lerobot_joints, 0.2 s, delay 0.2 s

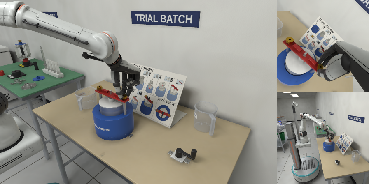R joints 47 10 103 23 61 -94, 522 -315 245, -1 0 -100, 98 17 -1, 21, tips 21 43 177, 34 85 179, 9 86 179, -14 57 94, -30 55 85. Torso joints 458. Base. Camera -45 -884 641, 69 58 -44, 63 -78 -3
{"j1.pos": 47.0, "j2.pos": 9.6, "j3.pos": 103.2, "j4.pos": 22.8, "j5.pos": 61.2, "j6.pos": -94.0, "grip.pos": 15, "thumb_x.pos": 21.4, "thumb_y.pos": 43.1, "thumb_z.pos": 177.5, "index_x.pos": 34.3, "index_y.pos": 84.5, "index_z.pos": 179.4, "middle_x.pos": 9.0, "middle_y.pos": 86.2, "middle_z.pos": 179.2, "ring_x.pos": -14.0, "ring_y.pos": 57.2, "ring_z.pos": 93.7, "little_x.pos": -30.4, "little_y.pos": 55.2, "little_z.pos": 84.8, "t1.pos": 458.1, "forward.pos": 0.0, "left.pos": 0.0, "turn_left.pos": 0.0}

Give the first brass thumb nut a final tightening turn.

{"j1.pos": 47.0, "j2.pos": 9.7, "j3.pos": 103.3, "j4.pos": 22.8, "j5.pos": 61.2, "j6.pos": -94.0, "grip.pos": 0, "thumb_x.pos": 24.8, "thumb_y.pos": 76.3, "thumb_z.pos": 164.9, "index_x.pos": 30.7, "index_y.pos": 67.9, "index_z.pos": 172.3, "middle_x.pos": 7.9, "middle_y.pos": 72.6, "middle_z.pos": 171.5, "ring_x.pos": -14.0, "ring_y.pos": 57.3, "ring_z.pos": 87.9, "little_x.pos": -29.2, "little_y.pos": 56.6, "little_z.pos": 79.6, "t1.pos": 458.1, "forward.pos": 0.0, "left.pos": -0.2, "turn_left.pos": 0.0}
